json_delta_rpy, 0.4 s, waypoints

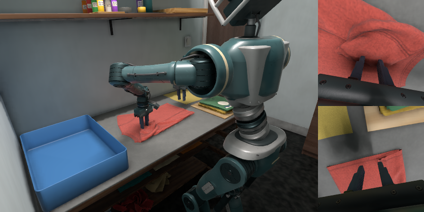R 536 -134 83, -7 -2 -100, -99 -12 7, 34. L 473 217 25, 0 0 -100, -29 96 0, 31. Base. Camera -380 723 570, 75 -54 -40, -60 -80 -4

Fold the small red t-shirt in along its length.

{"right": {"position": {"x": 0.0, "y": -0.5, "z": -0.4}, "rotation": {"roll": 0.0, "pitch": 0.2, "yaw": 0.0}}, "left": {"position": {"x": 1.6, "y": 0.7, "z": 26.5}, "rotation": {"roll": 0.1, "pitch": -0.1, "yaw": 0.0}}, "base": {"forward": -0.3, "left": 0.3, "turn_left": 0.0}}
